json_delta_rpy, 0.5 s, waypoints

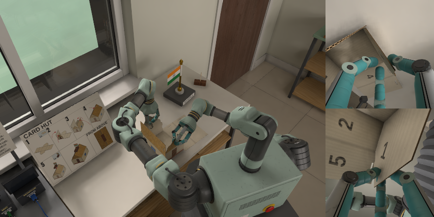R 437 80 121, -51 80 -32, -86 -47 20, 0, tips 0 -7 145, 6 4 146, -4 6 146. L 615 157 121, -1 -3 -100, 92 39 -2, 17, tips 0 25 147, 10 -6 147, -11 -6 147. Base. Camera -337 420 1239, 65 -23 -72, -33 -94 0

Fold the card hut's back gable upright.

{"right": {"position": {"x": -0.1, "y": 0.4, "z": -1.3}, "rotation": {"roll": -0.1, "pitch": -0.1, "yaw": 0.0}, "grip": 0.22, "thumb": {"thumb_x": 0.0, "thumb_y": 23.1, "thumb_z": -15.1}, "index": {"index_x": -28.2, "index_y": -17.7, "index_z": -26.4}, "middle": {"middle_x": 28.0, "middle_y": -19.4, "middle_z": -27.1}}, "left": {"position": {"x": -25.4, "y": -11.5, "z": 5.7}, "rotation": {"roll": 1.5, "pitch": -0.5, "yaw": -2.1}, "grip": 0.05, "thumb": {"thumb_x": 0.0, "thumb_y": -2.1, "thumb_z": -1.1}, "index": {"index_x": -5.4, "index_y": 3.0, "index_z": -0.7}, "middle": {"middle_x": 4.0, "middle_y": 2.6, "middle_z": -0.8}}, "base": {"forward": -0.1, "left": 0.5, "turn_left": 0.0}}
